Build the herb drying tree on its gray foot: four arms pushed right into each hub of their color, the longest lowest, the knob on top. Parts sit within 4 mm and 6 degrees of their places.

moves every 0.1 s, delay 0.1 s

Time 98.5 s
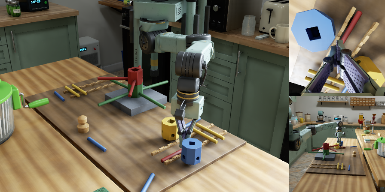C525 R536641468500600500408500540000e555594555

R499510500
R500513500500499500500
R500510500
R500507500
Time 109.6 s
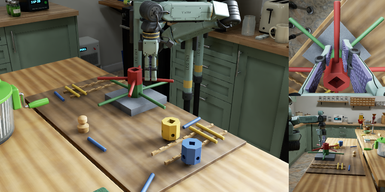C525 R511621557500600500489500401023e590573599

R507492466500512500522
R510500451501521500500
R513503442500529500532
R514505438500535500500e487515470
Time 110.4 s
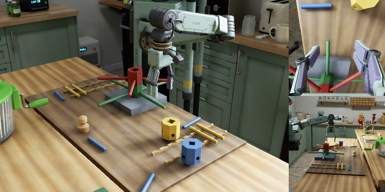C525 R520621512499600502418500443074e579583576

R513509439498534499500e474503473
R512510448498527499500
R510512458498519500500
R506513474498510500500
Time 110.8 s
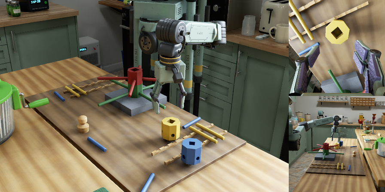C525 R525625492500600502403500476074e571585568

R502512488
R500507497
hold
R501500500
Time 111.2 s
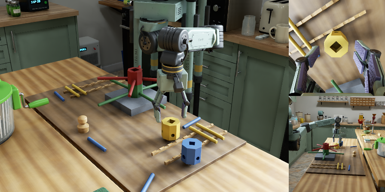C525 R526629487500600500402500482074e568588565

hold
R500501500
R500504500500501500500
R501508500
R501513500
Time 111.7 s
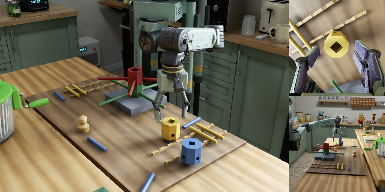C525 R526630487500600500402500483074e569588565

R501516500
R500517500
R500515500500500500492
R500510500
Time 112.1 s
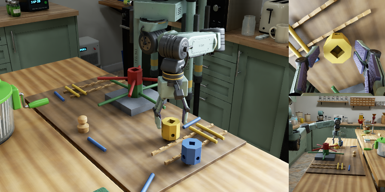C525 R526636487500600500402500483074e570591565

R500505500
R500503500
hold
hold
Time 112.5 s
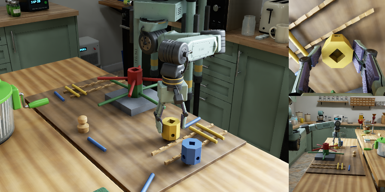C525 R526639487500600500402500483066e570592565

R500499500500500500481
hold
hold
hold
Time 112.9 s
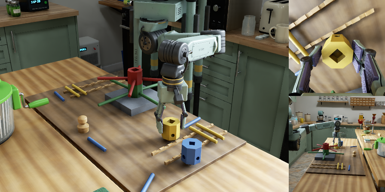C525 R526639487500600500402500483060e570592565

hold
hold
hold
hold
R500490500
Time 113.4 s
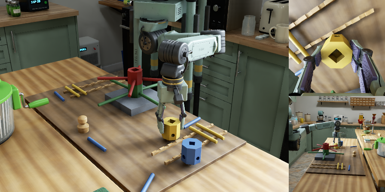C525 R526638487500600500402500483055e570592565

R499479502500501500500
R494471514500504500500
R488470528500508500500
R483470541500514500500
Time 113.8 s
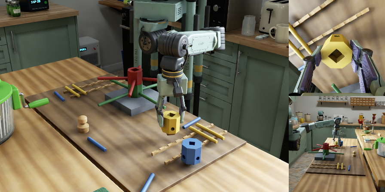C525 R525631489500600500401500485055e570589566

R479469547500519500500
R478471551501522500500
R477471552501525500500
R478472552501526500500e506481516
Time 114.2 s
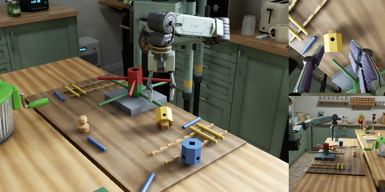C525 R517619508500600499400500510054e576582573

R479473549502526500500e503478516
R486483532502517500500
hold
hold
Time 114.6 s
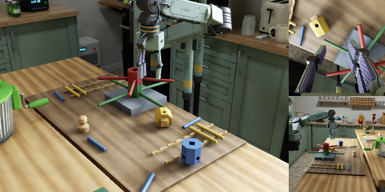C525 R509609527501600499409501541047e578575579

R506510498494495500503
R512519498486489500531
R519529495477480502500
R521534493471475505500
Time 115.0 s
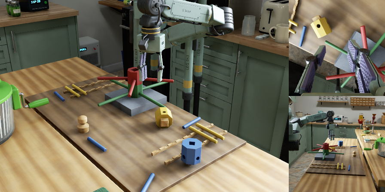C525 R512613526501600490406504535051e581577583

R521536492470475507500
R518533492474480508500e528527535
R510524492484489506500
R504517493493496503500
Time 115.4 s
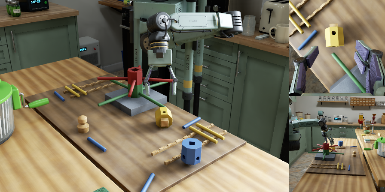C525 R521628523502587450400501498078e596587601

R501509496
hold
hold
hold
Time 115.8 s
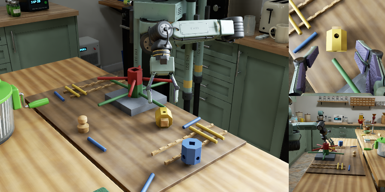C525 R521631521502585448400500496078e596588601

R501502498
R501505496
R501510494
R500514492
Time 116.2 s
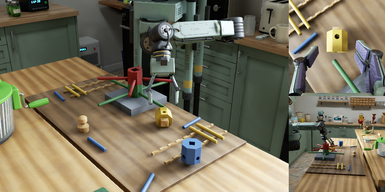C525 R521633520502585448400500496078e596589600

R500517490
R501519488
R501517489
R500515491
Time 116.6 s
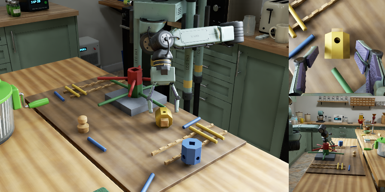C525 R522640516502585448400500496078e596592598

R500510494
R501506497
R500502499
hold
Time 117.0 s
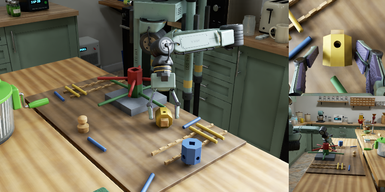C525 R522644513502585448400500496078e596594596

hold
R501500500500500500469
hold
R500500500
hold
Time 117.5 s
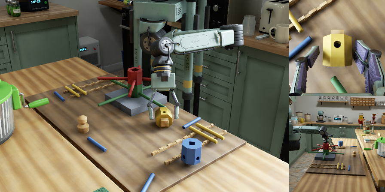C525 R522644513502585448400500496072e596595596

hold
hold
hold
hold
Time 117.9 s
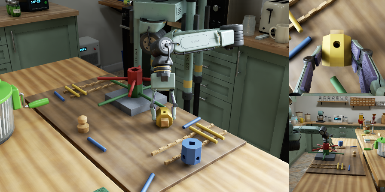C525 R522644513502585448400500496055e596595596

hold
hold
R500490500
R500481500501499501500
R497480499504495506500
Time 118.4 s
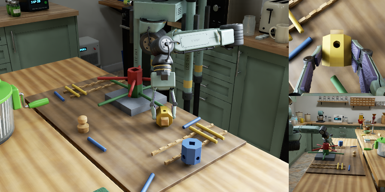C525 R522640513502586448400500496055e595593596

R494487497508490513500
R492493495514483521500
R490497495520478526500
R489498495525477528500
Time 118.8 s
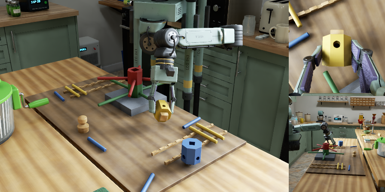C525 R519636512490592461405480476055e594594593

R490499496528478528500
R491500496530480527500
R490500496533482525500
R489500496536484524500
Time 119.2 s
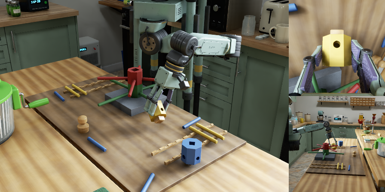C525 R515636510460591493431465437055e591603586

R490500497536487523500
R491501497536491521500
R491502496533494519500
R492505497525497514500
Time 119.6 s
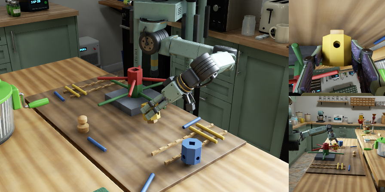C525 R511636509432568528451487414055e584612576

R495507498516499509500
R498510499509500505500
R499512500
R500508500
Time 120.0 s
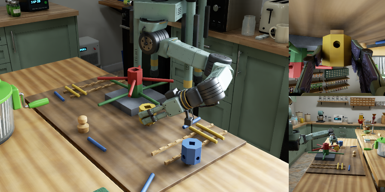C525 R509640508425552540453501412055e578620570

R500503500
hold
hold
R500500500500500500516
hold
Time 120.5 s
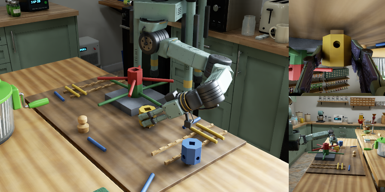C525 R509641508425552540453500411055e578621570

hold
hold
hold
hold
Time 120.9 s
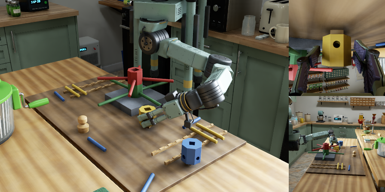C525 R509641508425552540453500411071e578621570

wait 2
R500490500
R500481500
R500475500498500497500
R499477501496500492500
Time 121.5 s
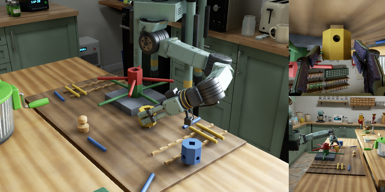C525 R509636508425553540453500411071e578617570

R499482501491500483500
R499488501486500473500
R499491501482500466500e498447504
R499491500481500464503e493446504
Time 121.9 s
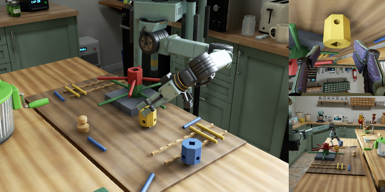C525 R509630508439573532454500411071e579605571

R498492500482500465500
R498492501483500468500
R498496501487500475500
R498500501491500482500
